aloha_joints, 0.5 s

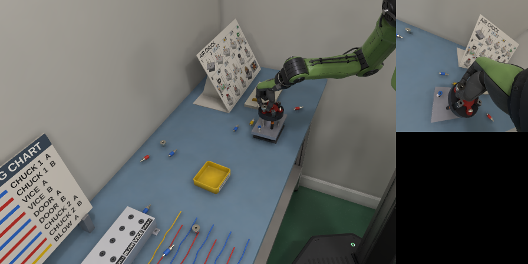R joints -16 36 123 -89 72, 371 -367 150, 2 2 -100, 56 -83 0, 10, tips 15 29 125, 15 64 125, 7 45 74, -10 41 67. Torso joints 891. Base. Camera 613 637 898, 2 -76 -65, -100 3 -7
[-0.276, 0.626, 2.155, -1.558, 1.257, 0.10, 0.015, 0.029, 0.125, 0.015, 0.064, 0.125, 0.007, 0.045, 0.074, -0.010, 0.041, 0.067, 0.891, 0.000, 0.000, 0.000]

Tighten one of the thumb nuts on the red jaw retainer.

[-0.275, 0.624, 2.156, -1.561, 1.256, 0.14, 0.002, 0.029, 0.124, 0.028, 0.066, 0.125, 0.007, 0.045, 0.074, -0.010, 0.041, 0.067, 0.891, 0.000, 0.000, 0.000]
